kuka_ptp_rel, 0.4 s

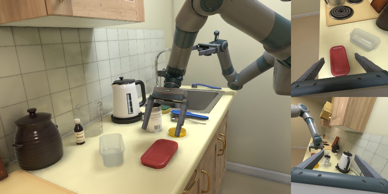R joints 43 30 -20 136 -113 59 2, 546 -24 1260, 45 89 -7, 89 -44 11, 128. L joints -46 134 17 122 76 -74 -26, 496 520 1011, 4 59 -81, 100 -4 2, 128. Torso joints 753. Camera 164 1175 1339, 49 -83 -26, -87 -49 -6

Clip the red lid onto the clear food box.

R: PTP_REL {A1 0.09, A2 -0.01, A3 0.01, A4 0.03, A5 -0.01, A6 0.07, A7 0.10}
L: PTP_REL {A1 -2.22, A2 0.66, A3 0.59, A4 -0.88, A5 0.23, A6 0.05, A7 1.24}
